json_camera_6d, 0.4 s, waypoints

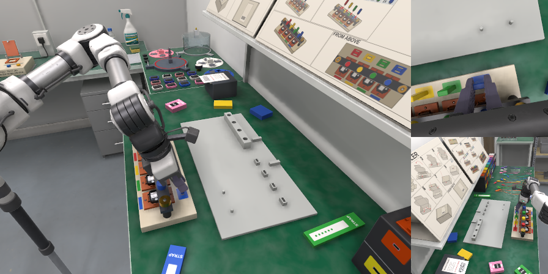R -59 113 607, 35 69 63, 29 56 -77, 17. Base. Camera 506, -2 -80 -59
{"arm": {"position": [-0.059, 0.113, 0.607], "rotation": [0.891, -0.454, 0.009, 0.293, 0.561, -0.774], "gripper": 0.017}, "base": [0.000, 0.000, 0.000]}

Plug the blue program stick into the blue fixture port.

{"arm": {"position": [-0.057, 0.129, 0.620], "rotation": [0.894, -0.447, 0.013, 0.292, 0.562, -0.773], "gripper": 0.011}, "base": [0.000, 0.000, 0.000]}
